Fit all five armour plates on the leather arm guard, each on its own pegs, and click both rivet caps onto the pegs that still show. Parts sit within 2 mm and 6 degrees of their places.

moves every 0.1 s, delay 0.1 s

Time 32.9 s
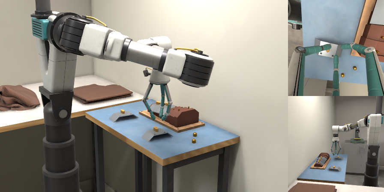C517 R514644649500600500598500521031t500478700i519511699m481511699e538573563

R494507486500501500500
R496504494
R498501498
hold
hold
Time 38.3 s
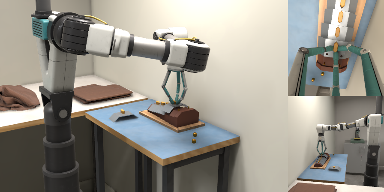C517 R534639688499600500597501523008t500487699i509505698m493504698e540569596

R498505500m502493498
R498506500
R498506501
R499505501
R499503501
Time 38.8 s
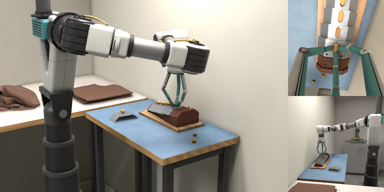C517 R534642687499600500598501521008t500487699i509505698m492504698e539571596

hold
hold
Rt500510497i495492497
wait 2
Rt500505499i498496499m501497499
Rt500501500i500499500m501500500
R499499500t500499500i501500500m499500500
Rt500498500i502500500m498500500
Rt500498500i502501500m497501500
Rt500497500i503501500m497501500
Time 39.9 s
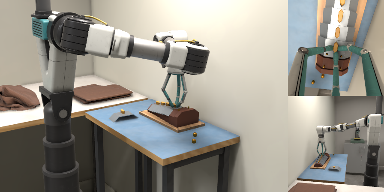C517 R534643687499600500598501521012t500485699i510506699m491505699e539571596

R498499500t500491500i508504500m492505500
Rt500490500i507504500m492505500
Rt500492500i505503501m494504501
Rt500499500i502502501m497502501
R499498501t500503500i502501501m498502501
